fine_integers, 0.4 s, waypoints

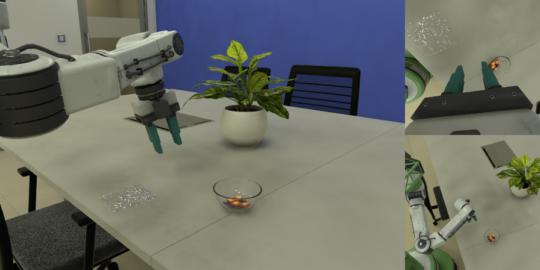R 399 -382 163, 13 -23 -96, 50 -83 26, 42. Camera -374 -488 401, 96 3 -27, 2 -100 -1
39900,-38223,16265,27773,7669,974,4165

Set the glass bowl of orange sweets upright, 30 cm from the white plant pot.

35224,-46786,11485,27796,4149,672,4165
